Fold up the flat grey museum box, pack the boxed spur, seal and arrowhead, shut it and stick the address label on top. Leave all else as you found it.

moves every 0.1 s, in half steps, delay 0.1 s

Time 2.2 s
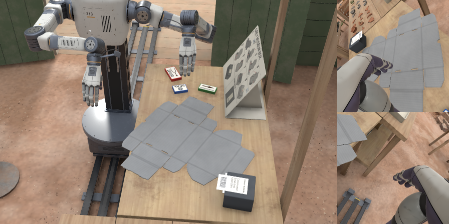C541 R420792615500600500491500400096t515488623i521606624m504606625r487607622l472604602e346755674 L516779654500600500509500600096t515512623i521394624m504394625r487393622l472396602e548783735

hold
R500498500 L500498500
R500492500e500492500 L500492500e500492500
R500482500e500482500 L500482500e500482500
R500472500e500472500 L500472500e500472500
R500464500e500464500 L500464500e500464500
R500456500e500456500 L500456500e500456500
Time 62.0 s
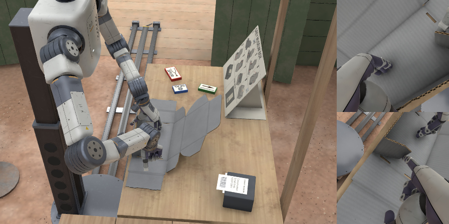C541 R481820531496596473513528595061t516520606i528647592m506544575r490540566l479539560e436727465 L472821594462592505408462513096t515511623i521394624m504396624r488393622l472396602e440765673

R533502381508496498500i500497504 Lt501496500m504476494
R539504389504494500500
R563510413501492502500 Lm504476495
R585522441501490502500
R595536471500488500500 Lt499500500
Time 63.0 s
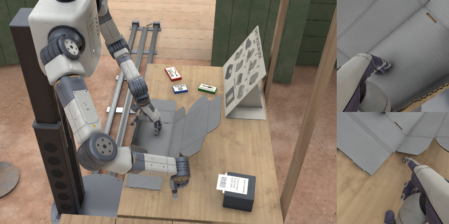C541 R505827508499597478503522597059t516520606i527644597m506544575r490540566l479539560e446731471 L472821594462593506408462513096t516510623i521394624m504397625r488393622l472396602e440765673

R494502529
Ri500500499
hold
Ri499501498
Ri499503497
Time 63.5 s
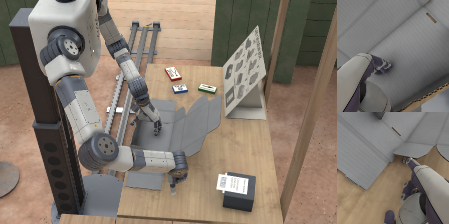C541 R503828514500597477505523597058t516520606i527642598m506544575r490540566l479539560e446731471 L472821594463593506408462513096t515510623i521394624m504396625r488393622l472396602e440765673

R493492503498504501500
R469472504496512502500i499502499
R445458510495520503500i500501499
R435454521493526503500i501499501
R441456539492530502500i503499500
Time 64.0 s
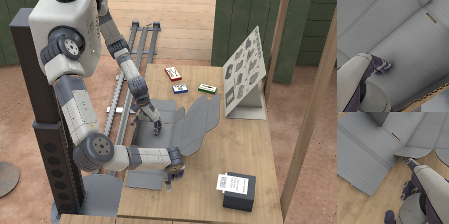C541 R496822515497597475513525596059t516520606i525645596m506544575r490540566l479539560e440725465 L472821594462593505408462513096t515510623i521394624m504396625r488393622l472396602e440765673

R453460551493532503500i504500500 Lm504476495
R466466560493534503500i504499500
R477478564494538505500i503500499
R485488562493540503500i501501498
R491494557495542504500i498504496
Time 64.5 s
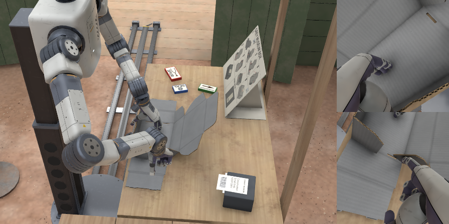C541 R485813528487595471538532587058t516520606i530641598m506544575r490540566l479539560e437726465 L472821594462593505408462513096t515510623i521394624m504396624r488393622l472396602e440765673

R497498550495542504500i495502499 Lt500498500
R499500549497542503500i493500500
R500506547497540503500i494500501
R501510546499540503500
R503518545499542503500i501501499
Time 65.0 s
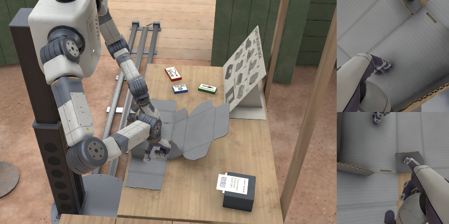C541 R483813540476593474564536568059t516520606i522643597m506544575r490540566l479539560e438735471 L472821594463593506408462513096t516509623i521394624m504396624r488393622l472396602e440765673

R505524544499542503500i506501499
R507522534499532503500i510502496
R507514519498518501500i510503495
R489502496501498497500i509502495
R459490477504482494500i503501498
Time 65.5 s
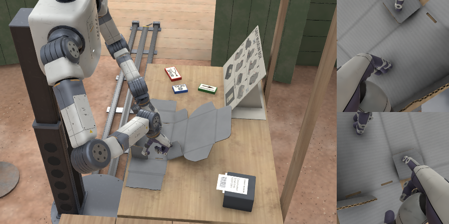C541 R482816549469593480579537549060t516520606i532645594m506544575r490540566l479539560e438741476 L472821594462593505408462513096t516509622i521394624m504396625r488393622l472396602e440765673

R442488461507470492500i495499502
R449492453509464491500i490496506 Lm503476495
R470502445511462490500i491497505e467436447
R487510444511462490500i497499502e477436455
R499514441512462492500
